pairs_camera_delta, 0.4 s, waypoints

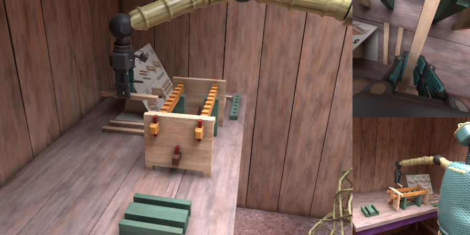R -187 -98 1250, -1 91 42, -28 40 -87, 23. Base. Camera 621, 0 -92 -40

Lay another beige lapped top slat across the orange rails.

position x=+106 y=-29 z=-101 rotation rx=+5.8 ry=-1.3 rz=-2.8 grip=-23 | base forward=+0 left=+0 turn_left=+0.0
